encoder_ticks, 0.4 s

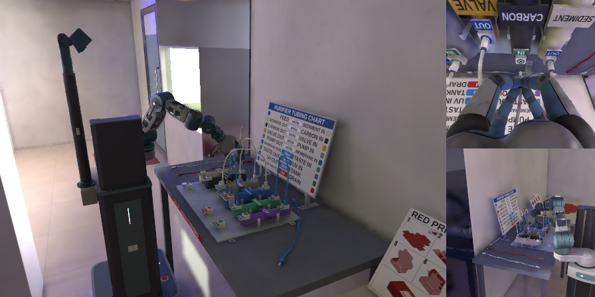R joints 72 78 33 85 -42 32 -75, -230 -583 145, 1 -65 -76, 73 -51 45, 8, tips 0 -12 157, 11 0 157, 0 15 158, -15 0 158. Torso joints 572. Base. Camera -1654 121 728, 87 -37 -32, -40 -92 -2
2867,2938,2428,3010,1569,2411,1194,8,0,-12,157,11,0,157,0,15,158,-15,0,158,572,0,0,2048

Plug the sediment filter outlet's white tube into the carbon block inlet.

2861,2942,2438,3016,1582,2399,1190,0,0,-8,155,6,0,154,0,8,154,-6,0,154,572,0,0,2048
